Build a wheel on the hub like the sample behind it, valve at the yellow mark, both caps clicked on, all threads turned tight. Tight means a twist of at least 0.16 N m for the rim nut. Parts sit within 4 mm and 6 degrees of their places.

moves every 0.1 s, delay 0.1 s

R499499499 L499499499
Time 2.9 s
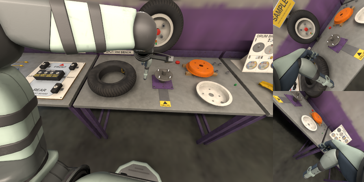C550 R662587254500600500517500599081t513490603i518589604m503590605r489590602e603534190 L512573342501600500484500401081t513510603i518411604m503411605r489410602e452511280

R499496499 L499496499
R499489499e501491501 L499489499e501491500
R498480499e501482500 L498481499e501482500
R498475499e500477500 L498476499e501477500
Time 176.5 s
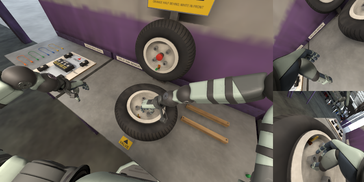C550 R515633319501600500409500542021t505514604i513558605m506537562r491534555e581537281 L427610337500600499478499402070t513502605i518419605m503419605r490419602e379561262

R526499502
R521501509t502501500
hold
R507502503t500498500i499493499
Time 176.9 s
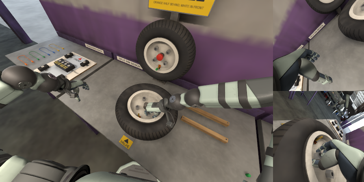C550 R521632316499600500409499541017t513522604i513566606m506537562r491534555e588537279 L427610338500600500478500402070t513502605i518419605m503419605r490419602e380561263

Ri499490499
Ri499488498
Ri500486498
Ri500484498
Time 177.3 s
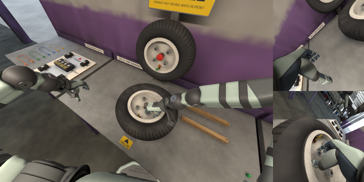C550 R522632317499600500409499541019t513520604i512567606m506537562r491534555e588537278 L427610337500600500478500402070t513502605i518419605m503419605r490419602e380561263

Ri501483497
R506501500i501481497
R505501504i501480497
R502501517i501479496
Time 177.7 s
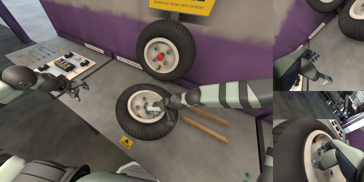C550 R522632317499600500409499541018t513520604i512565606m506537562r491534555e588537279 L427610337500600500478500402070t513502605i518419605m503419605r490419602e380561263

R496502523i502479496
R483501509i502483496
R476499488i500496499
R486499472i499509502
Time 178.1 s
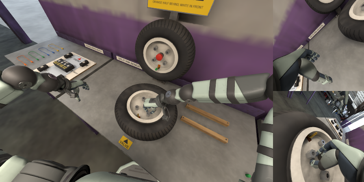C550 R516633321500600500409500542012t510516604i514545602m506537562r491534555e580537282 L427610337500600500478500402070t513502605i518419605m503419605r490419602e379561262

R501498470t503504500i499513503
R518498487t505508500i499511502
R525499509t501503500e518506494
R516501526
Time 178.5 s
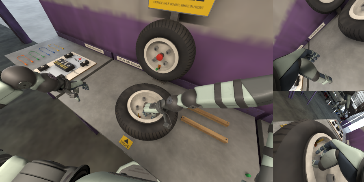C550 R520633316500600500409500541015t513521604i514560605m506537562r491534555e587536280 L427610338500600500478500402070t513502605i518419605m503419605r490419602e380561263

R500501530t500499500
R483501512i499494500
R476500488
R487499470
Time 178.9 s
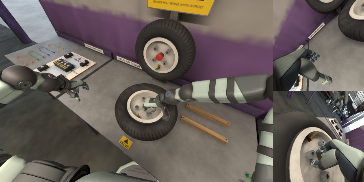C550 R516633321500600500409500542018t508518604i512559606m506537562r491534555e581538281 L427610337500600499478499402070t513502605i518419605m503419605r490419602e379561262

R503498467
R518498484t509507500
R525499509t503503500
R515501526
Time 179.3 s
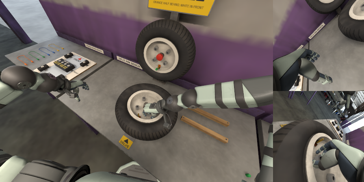C550 R519633315500600501409500541014t512522604i512558606m506537562r491534555e585536280 L427610337500600500478500402070t513502605i518419605m503419605r490419602e380561263

R500502530
R484502512t500499500i500494499
R476499489t499499500
R487498471
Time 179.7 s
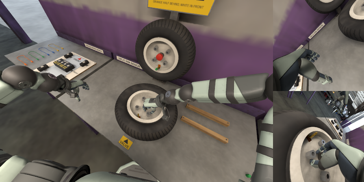C550 R516633321500600500409500542018t509517605i513558605m506537562r491534555e581537281 L427610337500600499478499402070t513502605i518419605m503419605r490419602e379561262

R502498467t504503500
R518498484t509508500i500501500e519501490
R525499509t503504500e518506494
R515501526
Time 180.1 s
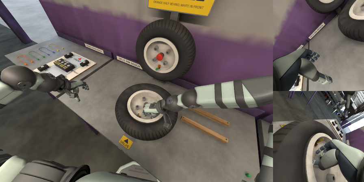C550 R519633316500600501409500542014t513521604i513558605m506537562r491534555e585536280 L427609337500600500478500402070t513502605i518419605m503419605r490419602e380561263

R500501530t500499500
R483501512i499493499
R476500488
R487499471i500499500
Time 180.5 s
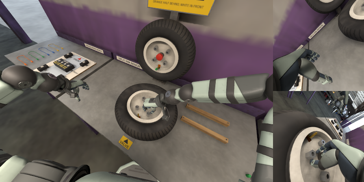C550 R516633321500600500409500542018t508518604i512558605m506537562r491534555e581538281 L427610337500600499478499402070t513502605i518419605m503419605r490419602e379561262

R503498467
R517498482t512506500
R524499506t504503500
R511501519
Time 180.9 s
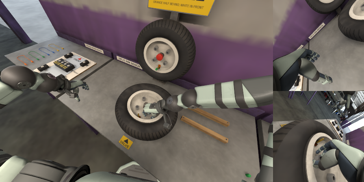C550 R520633316500600500409500541014t513522604i513560606m506537562r491534555e586537280 L427609338500600500478500402070t513502605i518419605m503419605r490419602e380561263

R499501520
R496500511t500499500
R496500495t499499500
R498499490
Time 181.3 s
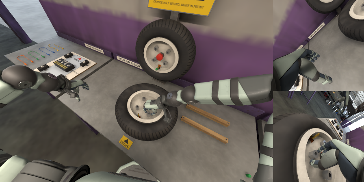C550 R519633320500600500409500542015t513520604i513559605m506537562r491534555e584537280 L427610337500600499478499402070t513502605i518419605m503419605r490419602e379561262

hold
hold
hold
hold
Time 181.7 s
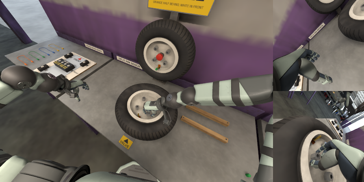C550 R518633318500600500409500542016t513520604i513559605m506537562r491534555e584537281 L427610337500600500478500402070t513502605i518419605m503419605r490419602e379561263

hold
hold
R500499498500491500500
R500499499500484500500
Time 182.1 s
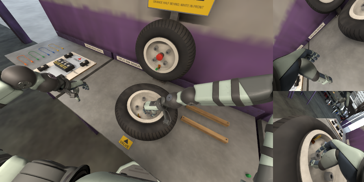C550 R518633318500600500409500541016t513520604i513559605m506537562r491534555e584537280 L427610337500600500478500402070t513502605i518419605m503419605r490419602e379561263

R501500499500487500500
hold
R501499499
hold
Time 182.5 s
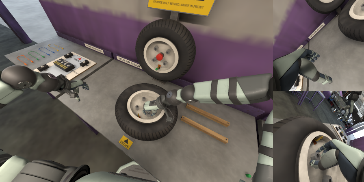C550 R518633318500600500404500527016t513520604i513559605m506537562r491534555e583538281 L427610337500600500478500402070t513502605i518419605m503419605r490419602e379561263

Rt500502500i500498500
R500501500t500505500i500494500
R499502502500501500500t500508500i500491500
Rt500505500i500496500
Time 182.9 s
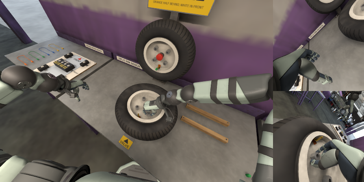C550 R518633319500600500404500527012t513522605i513556606m506537562r491534555e583538281 L427610337500600500478500402070t513502605i518419605m503419605r490419602e379561263

R500500500500503500500t500507498i501493498
R500500500500512500500t501522492i503481492m500500498r500500498e504502499
R500500500501521501500t503533484i506469484m500500497
R501499499501527501500t504536482i507468482r500500497
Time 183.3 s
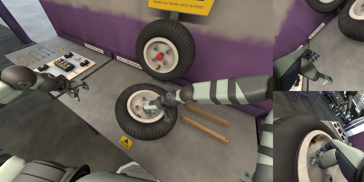C550 R518634319500600500409500542008t512524604i513552605m506537561r491534554e584538281 L427610337500600500478500402070t513502605i518419605m503419605r490419602e379561263

R500499499501528500500t505537481i507468482m500500497
R500499500501527500500r500500498
R501499500501525500500m500500497r500500498
R501499501501523500500t511535482r500500498
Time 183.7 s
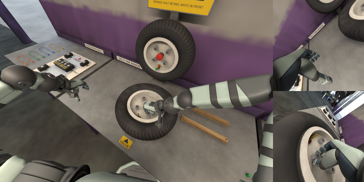C550 R518634319500600500429500570007t507525604i514551605m506537558r491534552e582536281 L427609338500600500478500402070t513502605i518419605m503419605r490419602e379561263

R502498501500521500500t513536482m500500497r500500498
R502498501500520500500
R502498501501519500500t517536482m500500498r500501498
R503498500501514500500t518536481i505471483m500500498
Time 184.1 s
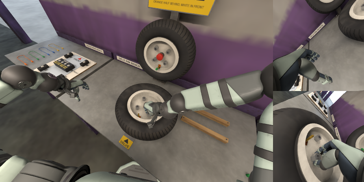C550 R518634319499600500452500588006t503525603i514549605m506537555r491534549e574533282 L427610337500600500478500402070t513502605i518419605m503419605r490419602e380561263

R503498500501510500500
R503498500500508499500t520536481m500501498r500501499
R502498500500507499500
R502498500500507499500
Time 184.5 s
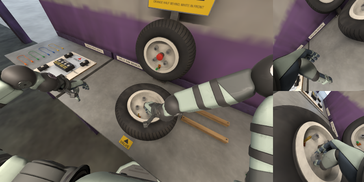C550 R518634319500600500466500594006t503525603i515549605m506538553r491536548e567531282 L427610337500600500478500402070t513502605i518419605m503419605r490419602e380561263

R502498499501507500500t522536480r500501499
R502498499501507500500
R502498499500507500500
R502498499500507500500t523537479i505472483
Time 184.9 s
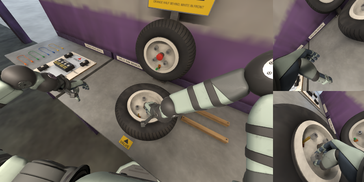C550 R518634319499600501475499597006t503525603i515549605m506538552r491537547e564530282 L427610337500600500478500402070t513502605i518419605m503419605r490419602e380561263

R501499498500499500500
hold
hold
hold
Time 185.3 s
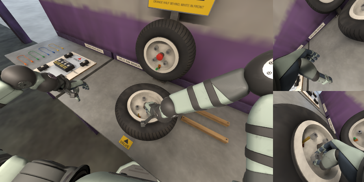C550 R518634319499600501473499596007t504525603i514550605m506538552r491537547e564530282 L427609337500600500478500402070t513502605i518419605m503419605r490419602e379561263

hold
Rt516530487i503476488
R501498499t507511498i500492497
R501497499t500499500i500501500
R501495499
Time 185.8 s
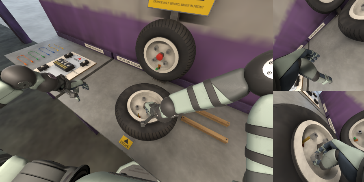C550 R518634319499600500473499596007t504525603i515551605m506538552r491537547e564530282 L427610337500600500478500402070t513502605i518419605m503419605r490419602e379561263

R501486498t501500500
R501476499500499500500t501500500i500500499
R505471505500494500500t501498500i500502500
R510472511500488500500t503494500i499507500m500499503r500499502
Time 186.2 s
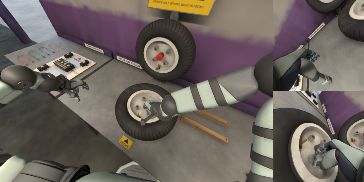C550 R518628319499600501473499596010t504523604i515552605m506538552r491537547e565526279 L427610337500600500478500402070t513502605i518419605m503419605r490419602e380561263

R515482519500481500500t505492501i499511501m500499506r500498505
R518493524499476499500t506494501m500499507r500498506
R519501525499474499500t505497500i499504500m499499506r500498505
R518505524500475500500t504499500m499500504r500499504
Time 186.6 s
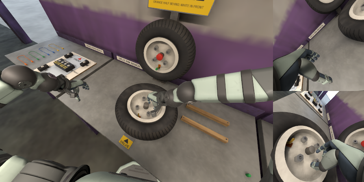C550 R523621327500600500450500587021t508516604i514562605m506537558r491535551e579527275 L427609338500600500478500402070t513502605i518419605m503419605r490419602e379561263

R513516517501481500500t502500500
R507526510500488500500r500500502
R503528503m500500501
R502523500500498500500
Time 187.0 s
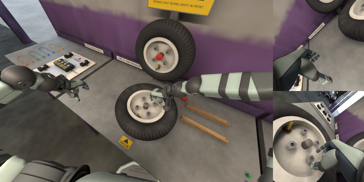C550 R528627335500600500428500570022t512515604i513563605m505537561r491534555e585535278 L427610337500600500478500402070t513502605i518419605m503419605r490419602e379561263

R501512499
R501504499
hold
hold
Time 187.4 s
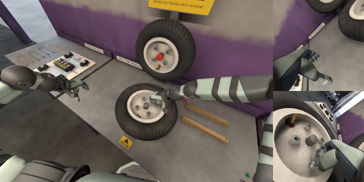C550 R528633335500600500427500568022t512515604i513563605m505536562r491534555e585539281 L427610337500600500478500402070t513502605i518419605m503419605r490419602e379561263

hold
R501500499500504500500t501504500i500498500
R502500499501507500500t501507500i500494500e501503501
R502500499501506500500t501510500i500491500
R502500498500505500500t500511500i500489500
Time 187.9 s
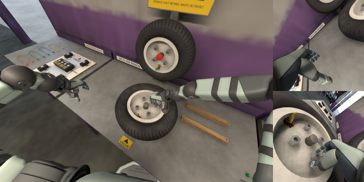C550 R529633335500600501431500573016t513520604i513559605m505536562r491534555e586540281 L427610337500600500478500402070t513502605i518419605m503419605r490419602e379561263

R501500499500512500500t500502500i500495500
R500499499500521500500t500509497i501492497m500500499r500500499
R500499499501526500500t503522491i504480491m500500497r500500498
R500499499501528500500t504529487i505474487r500500497
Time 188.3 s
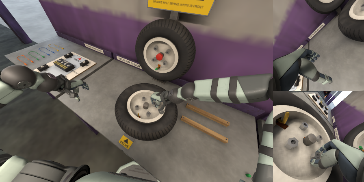C550 R529634335500600500449500586009t512524604i513554605m505536562r491534555e582537282 L427609337500600500478500402070t513502605i518419605m503419605r490419602e379561263

R500498499501527501500t504525490i503479490m500500497
R500498499501525501500t505527488i502476488m500500497r500500498
R501498500501522500500t509530485i505473486r500500498
R501498500500521500500t511532484i506473485m500500497r500500498
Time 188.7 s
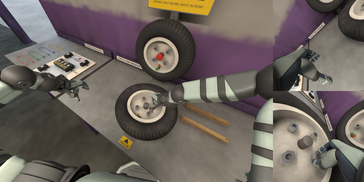C550 R529634335500600500479500598007t508525604i513552604m505537558r491534552e575536284 L427610337500600500478500402070t513502605i518419605m503419605r490419602e379561263

R501497500500520500500i504473485r500500498
R502497499501519500500t513532484m500500498r500500498
R502497499501515500500t514532484m500500498r500501498
R502497499501510500500
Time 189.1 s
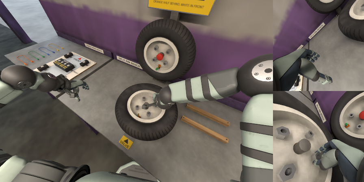C550 R529634335500600500507500600006t505526603i515551604m505537555r491534550e565535285 L427609337500600500478500402070t513502605i518419605m503419605r490419602e380561263

R502497499500507500500t517532484m500501498r500501498
R502497499500507500500
R501498498500507500500
R501499499500500500500t518532483i504474486r500501499
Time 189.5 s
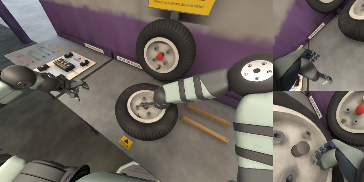C550 R529634335500600500521500598006t505526603i515551604m505537553r491535547e560535286 L427609337500600500478500402070t513502605i518419605m503419605r490419602e380561263

hold
hold
Rt518533483i504475487r500501500
R501499498
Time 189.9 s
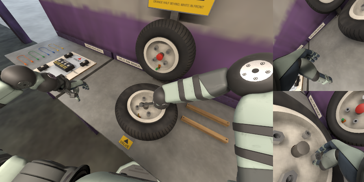C550 R529634335500600500519500598007t506525603i514551604m505538553r491536547e561535286 L427609337500600500478500402070t513502605i518419605m503419605r490419602e380561263

Ri504476488
Rt510516495i501488495
R501498498t499500500i499500500r500499500
R501497498t500499500
R501496499i499500500
R501489498t501500500i500500499
R501479498t501499500i501500500
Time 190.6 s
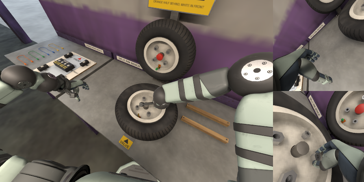C550 R529633335500600500519500598011t505523603i514554604m505538553r491536547e561534286 L427610337500600500478500402070t513502605i518419605m503419605r490419602e380561263

R498474498500494500500t502495500i501505500m500500501r500500501
R494476497500485500500t504492500i500509501m500499505r500499504
R491484497500478500500t505494501i499508501m500498506
R489493497500474500500t504497501m500499506r500499505
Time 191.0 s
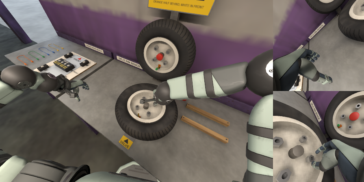C550 R528624335500600500510500600017t507519603i514558604m505537554r491535548e565529281 L427609337500600500478500402070t513502605i518419605m503419605r490419602e380561263

R489499497500473500500t503499501m500500505r500499505
R489500496500472500500i499500500
R488500496499471500500
R488499496499471500500r500500501e519511502
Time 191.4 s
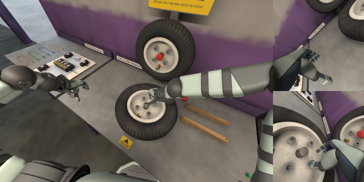C550 R522623334500600501467499594022t512515605i513563605m505536561r491534554e575530279 L427610337500600500478500402070t513502605i518419605m503419605r490419602e379561263

R488499496500472500500m500500501
R489500496500472500500
R489500496500472500500
R488500496500472500500
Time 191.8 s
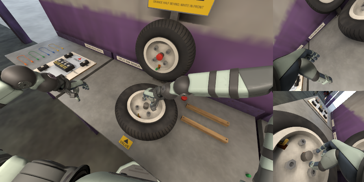C550 R517623333500600500432500573022t512515605i513563605m505536562r491534555e579534280 L427610337500600500478500402070t513502605i518419605m503419605r490419602e379561263

R487499496500472500500
R488500496499472500500
R488500496499471500500
R489499496500472500500
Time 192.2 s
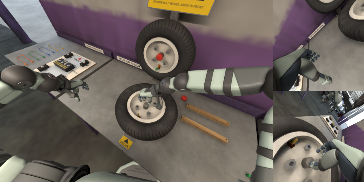C550 R511623332500600500408500540022t512515605i513563605m505536562r491534555e577536283 L427610337500600500478500402070t513502605i518419605m503419605r490419602e379561263

R488499496500472500500
R488499496500472500500
R488500496500472500500
R488500496500472500500
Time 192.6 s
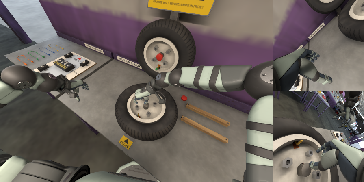C550 R507623331500600500400500505022t512515605i513563605m505536562r491534555e572538286 L427610337500600500478500402070t513502605i518419605m503419605r490419602e379561263

R489506496499475500500
R491516496499479500500
R495522497500486501500
R498523498
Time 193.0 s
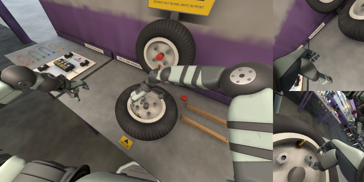C550 R502626330500600500405500469022t512515605i513563605m505536562r491534555e563543291 L427610337500600500478500402070t513502605i518419605m503419605r490419602e380561263

R501517499
hold
R501501499
hold
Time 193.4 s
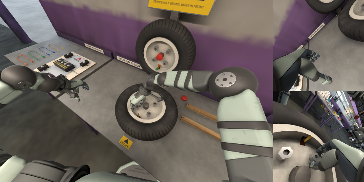C550 R501633330499600500407500464022t512515605i513563605m505536562r491534555e561548293 L427610337500600500478500402070t513502605i518419605m503419605r490419602e379561263

hold
hold
Rt501501500
R502501499t501505500i500497500
R503502499500501500500t501508500i500493500
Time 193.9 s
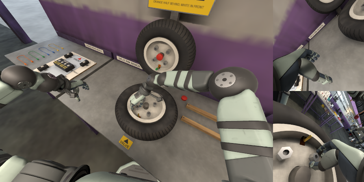C550 R501633330500600500407500464022t512515605i513563605m505536562r491534555e561548293 L427610337500600500478500402070t513502605i518419605m503419605r490419602e380561263

Rt500511500i500490500
R502500498500503500500t500501500i501489500
R501500498500512500500t500504499i500498499
R501499498500521500500t501515495i502490496m500500498r500500499e516498497
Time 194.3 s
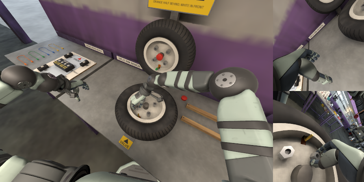C550 R502634330500600500405500468012t513521605i513554606m505536562r491534555e563547292 L427610337500600500478500402070t513502605i518419605m503419605r490419602e379561263

R501499499501526500500t502523492i502485493m500500497r500500497
R501499499501528500500t502517495i502489496
R501498499500527500500t503517495i502487496m500500497
R500498499500525500500t505516495m500500497r500500498
